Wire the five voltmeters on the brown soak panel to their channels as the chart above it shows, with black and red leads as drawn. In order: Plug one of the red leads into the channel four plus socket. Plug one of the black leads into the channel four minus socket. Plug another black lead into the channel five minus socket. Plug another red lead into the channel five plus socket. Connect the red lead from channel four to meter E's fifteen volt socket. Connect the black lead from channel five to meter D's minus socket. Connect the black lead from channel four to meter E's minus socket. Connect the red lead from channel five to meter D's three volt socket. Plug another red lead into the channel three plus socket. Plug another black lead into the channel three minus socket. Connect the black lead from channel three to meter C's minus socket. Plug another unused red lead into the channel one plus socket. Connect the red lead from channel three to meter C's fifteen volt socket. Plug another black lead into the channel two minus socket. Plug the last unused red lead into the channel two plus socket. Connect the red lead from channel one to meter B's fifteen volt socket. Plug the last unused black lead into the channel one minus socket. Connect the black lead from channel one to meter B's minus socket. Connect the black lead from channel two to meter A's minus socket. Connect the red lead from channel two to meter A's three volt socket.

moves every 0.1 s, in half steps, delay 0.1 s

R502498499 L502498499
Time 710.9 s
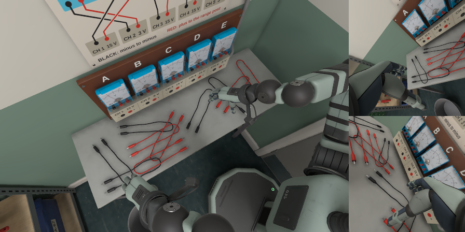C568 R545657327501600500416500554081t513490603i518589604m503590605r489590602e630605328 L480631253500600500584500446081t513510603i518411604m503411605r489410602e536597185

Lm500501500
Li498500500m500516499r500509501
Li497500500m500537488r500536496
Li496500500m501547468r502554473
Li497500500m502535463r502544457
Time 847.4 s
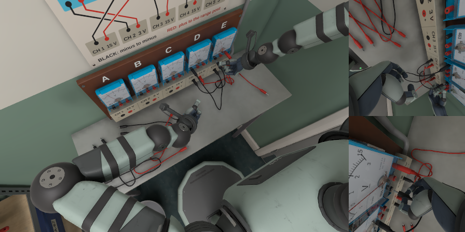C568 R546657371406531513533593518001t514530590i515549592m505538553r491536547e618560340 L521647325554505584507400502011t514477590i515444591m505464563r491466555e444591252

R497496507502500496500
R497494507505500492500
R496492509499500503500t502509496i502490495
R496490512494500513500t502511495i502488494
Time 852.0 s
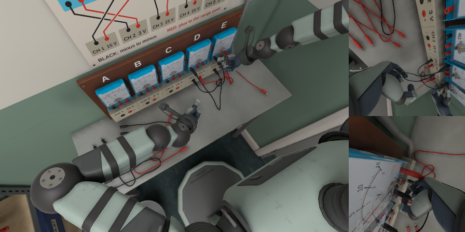C568 R544655375406531515533593516002t514529590i516550591m505536558r491535550e617560341 L521647325554505584507400502011t514477590i515444591m505464563r491466555e444592252

R508494497i499504500m500501505r500499507
R516492495t500498500i499503500m500500503r500501505
R524490492t500500501m500500502
R521492496t500501500r500501500e536510496
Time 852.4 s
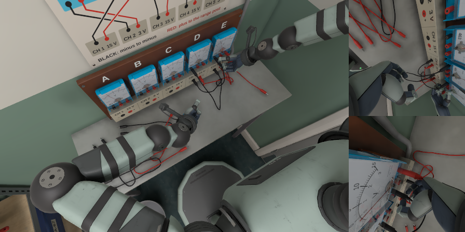C568 R546655374406531514533593517010t515524590i514556591m505537562r491533558e618560340 L521647325554505584507400502011t514477590i515444591m505464563r491466555e444592252

Ri500499500r500500498e543528501
Ri500498500e543536504
Re535538504
R499498498r500500499e533538503
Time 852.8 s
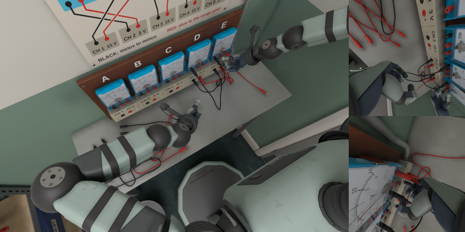C568 R548654374406531514533593517008t515525590i514555592m505536563r491534556e627564340 L521647325554505584507400502011t514477590i515444591m505464563r491466555e444592252

R508494495t500497500i500502500e536530496
R533486489i500502500e544510484
R554486480502494499500e552498474
R561492476507482496500e553498471
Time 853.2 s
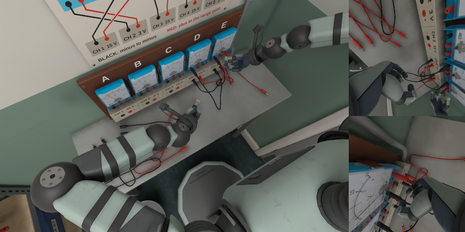C568 R552653373406531513533593518011t515523590i515556592m505536563r491534556e636569338 L521647325554505584507400502011t514477590i515444591m505464563r491466555e444592252

R556502476510468494500e548506475
R545506486512456490500
R535508495514450489500
R528508499515446490500
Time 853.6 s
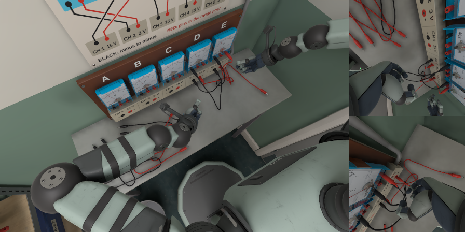C568 R563654368407536492532589533012t515522590i515557592m505536563r491534556e646569333 L522647325554506584507400502011t514477590i515444591m505464563r491466555e444592252

R525510498516446492500
R524510497516446495500
R522510498514446496500
R521508499515446498500
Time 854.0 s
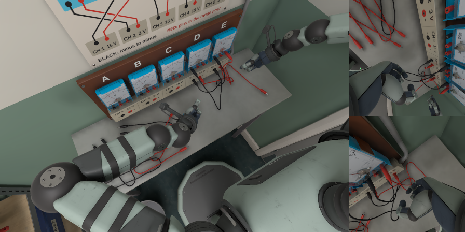C568 R569656367418543461519583552012t515522590i515557592m505536563r491534556e644568334 L521647325554506584507400502011t514477590i515444591m505464563r491466555e444592252

R519510500516446499500
R518510498514446500500
R516510499513446501500
R516510499514446503500
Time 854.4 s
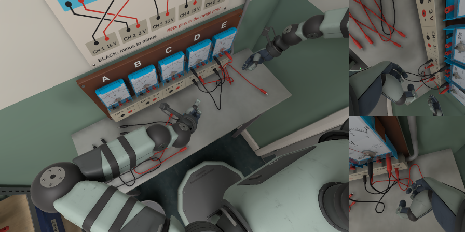C568 R574659367439549438496577564012t515522590i515557592m505536563r491534556e638567337 L521647325554506584507400502011t514477590i515444591m505464563r491466555e444592252

R515510498512446504500
R515510498513446506500
R515510498511446507500
R515510498510446508500
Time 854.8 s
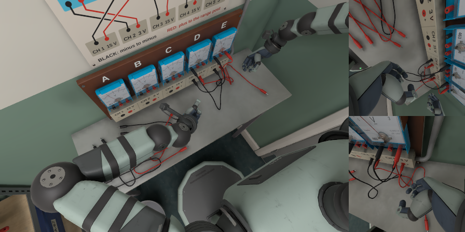C568 R578662367465553423468570563012t515522590i515557592m505536563r491534556e630567340 L521647325554506584507400502011t514477590i515444591m505464563r491466555e444592252

R514510496511446510500
R514510496509446511500
R514510496509448514500
R514510496509448514500
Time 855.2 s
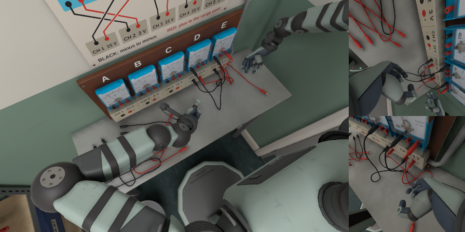C568 R582664366493557418440563549012t515522590i515557592m505536563r491534556e622570344 L521647325554506584507400502011t514477590i515444591m505464563r491466555e444592252

R514512496507448515500
R514512496507446515500
R514512496505446516500
R516510495503448517500
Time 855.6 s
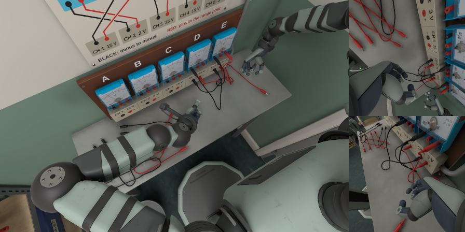C568 R586667366518562423419554524012t515522590i515557592m505536563r491534556e616574346 L521647325554506584507400502011t514477590i515444591m505464563r491466555e444592252

R515512493502448518500
R516512495501448521500
R516512495501450521500
R517512494499450522500
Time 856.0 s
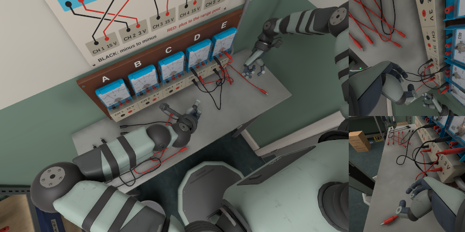C568 R590670366536566435409541491012t515522590i515557592m505536563r491534556e610580348 L521647325554505584507400502011t514477590i515444591m505464563r491466555e444592252

R516512492498450523500
R517514494498450523500
R517514494496450524500
R519514493493452523500
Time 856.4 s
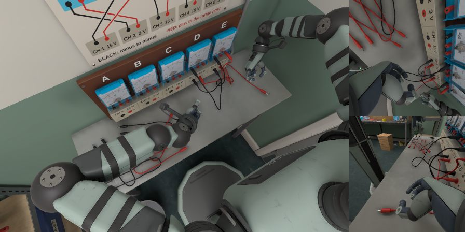C568 R593673366546572449413526457012t515522590i515557592m505536563r491534556e607587348 L521647325554505584507400502011t514477590i515444591m505464563r491466555e444592252

R519516493492452524500
R522518493493452526500e491544501
R521522492492456524500e493542497
R520522490493468519500e496538498
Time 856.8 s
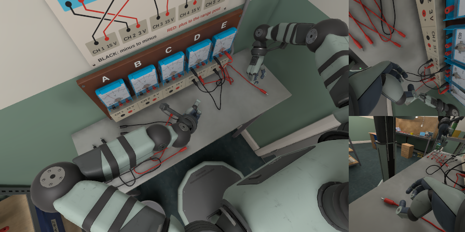C568 R598677366548579461430508429012t515522590i515557592m505536563r491534556e606595349 L521647325554505584507400502011t514477590i515444591m505464563r491466555e444592252

R516520492494480513500e496530498
R510512494496490505500e496520498
Re501512497
R500498496502500499500
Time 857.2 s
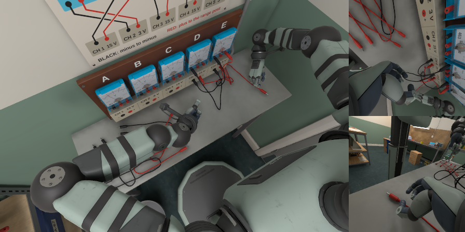C568 R600681365547581464440499420012t515522590i515557592m505536563r491534556e605600348 L521647325554506584507400502011t514477590i515444591m505464563r491466555e444591252

hold
hold
R513520480500510500500
R524540463500520500500
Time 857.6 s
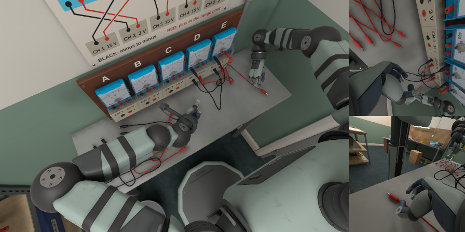C568 R600681364547581465440500420012t515522590i515557592m505536563r491534556e605600348 L521647325554505584507400502011t514477590i515444591m505464563r491466555e444592252

R525544465500516500500
R514532482
R505522492
R500514496
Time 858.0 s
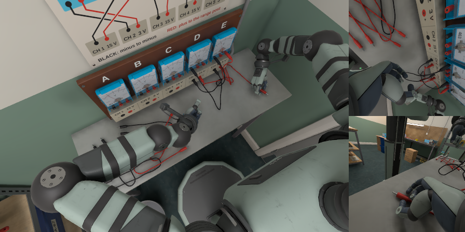C568 R605690359544581460433500426012t515522590i515557592m505536563r491534556e608603348 L522647325554506584507400502011t514477590i515444591m505464563r491466555e444592252

R500508496
Rt499500500
Rm500500499
hold
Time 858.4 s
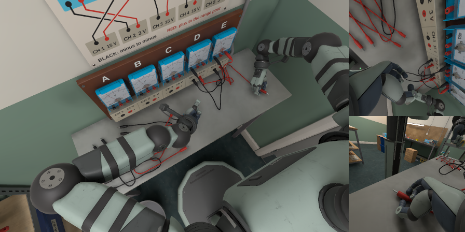C568 R604690359543581461433500426012t515522590i515556591m505536563r491533555e609605347 L521647325554505584507400502011t514477590i515444591m505464563r491466555e444592252

hold
Rt498501501i499500501r501501501
hold
R501506497
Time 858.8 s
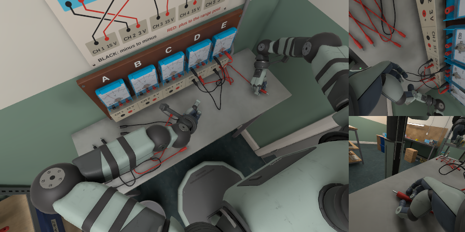C568 R604690359543581461433500426012t515522590i514556591m505536562r492534555e609605347 L521647325554505584507400502011t514477590i515444591m505464563r491466555e444592252

R502504499m500500501
R502502499t499503500i500497500
Rt500505500i501495500
Ri501495500
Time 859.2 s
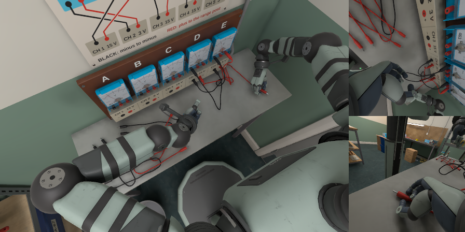C568 R605690359543581461433500426009t515524591i514555592m505536562r492534556e609605347 L521647325554505584507400502011t514477590i515444591m505464563r491466555e444592252

Ri501495500r500499500
Ri500495500
Rt499497500i500495500
Rt499498499i500499499
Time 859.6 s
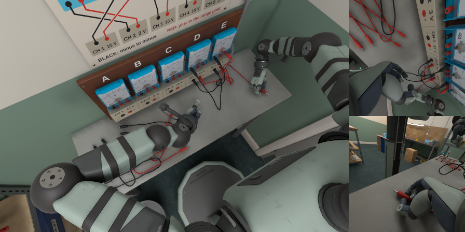C568 R605690359543581461433500426003t515527591i515549592m505536563r492534556e609605347 L521647325554505584507400502011t514477590i515444591m505464563r491466555e444592252

Rt500502498i501497498m500500499r500500499
Rt500506498i501495497m500500497r500500497
Rt500507498i501494497
Rm500500497
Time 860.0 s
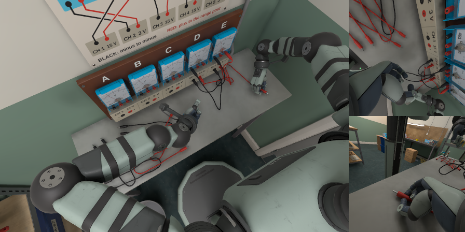C568 R604690359543581461433499426003t515527590i516547591m505536561r492534554e609605347 L521647325554505584507400502011t514477590i515444591m505464563r491466555e444592252

Ri501494498m500500497r500500498
Rt500506498r500500498
Rm500500497r500500498
hold
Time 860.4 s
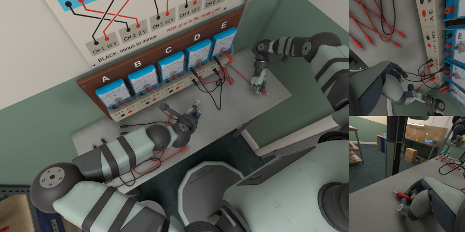C568 R604690359543581461433500426002t515527590i516547592m505536557r492534552e609605347 L521647325554505584507400502011t514477590i515444591m505464563r491466555e444592252

R496492493t501511495i502489494m500500497r500500498
R485476484t502517492i503485490r500500498
R464452473501512494500t502516492i503486491m500501498r500500498
R444434464503528489500t502511495i502490494r500501498
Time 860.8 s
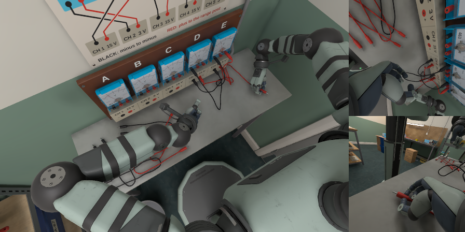C568 R603687357544581460432500426001t514528590i516546592m505537554r492534550e608601348 L522647325554506584507400502011t514477590i515444591m505464563r491466555e444592252

R439430463501542483500t501508497i501492496m500501499r500501498
R443442470499550479500t501510496i502491495
R450456477498552478500t501512494i502489493r500501499
R456464483496554479500t502513493i503488492r500501499
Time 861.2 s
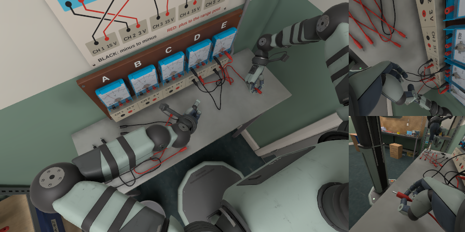C568 R590674351539576448414511451002t514528591i516547592m505538553r492535548e605583348 L521647325554505584507400502011t514477590i515444591m505464563r491466555e444592252

R460468485494554480500t503515491i502486490r500501499
R461470487493552478500t503517490i502485489
R463472486491552478500i504484489
R464474487491552478500t502515492i503486491m500500499
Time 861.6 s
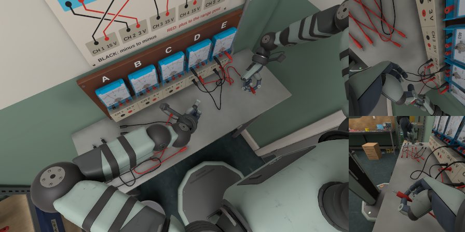C568 R581668348528568432404525486001t515528590i516546592m505538553r491536547e610574347 L521647325554505584507400502011t514477590i515444591m505464563r491466555e444592252

R466478488489552479500t502516491i503485490
R465478489487552480500t502515492
R466478491487552480500t502516491
R468480490486552481500t502512494i502488493
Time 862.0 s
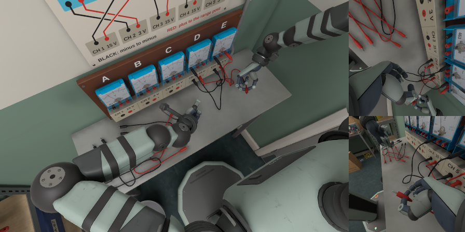C568 R573663345509558419410540519001t514528590i516546592m505538552r491536547e615569345 L521647325554505584507400502011t514477590i515444591m505464563r491466555e444592252

R468480490484550479500t502510495i502490494
R469482491483550480500t501508497i501492496
R467482492483550480500t501508496
R469482491481552481500t501510495i502491494
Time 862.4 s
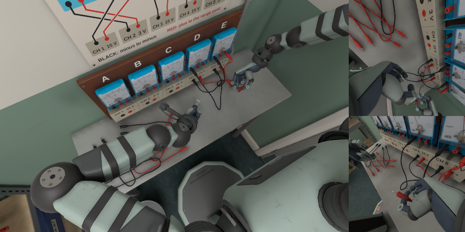C568 R566659344485549414429556543002t514528590i515547592m505538552r491536547e620565342 L521647325554505584507400502011t514477590i515444591m505464563r491466555e444592252

R469482491481552481500t501508496i502492495
R469482491481552481500
R468484490481550481500
R466484491480550484500
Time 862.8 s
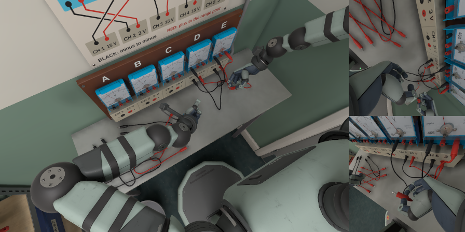C568 R558656343459541418458571556002t514528590i517547592m505538552r491536547e625562340 L521647325554505584507400502011t514477590i515444591m505464563r491466555e444592252

R467486492480552484500
R467486492480552484500
R465486494482552486500
R464486495483554487500
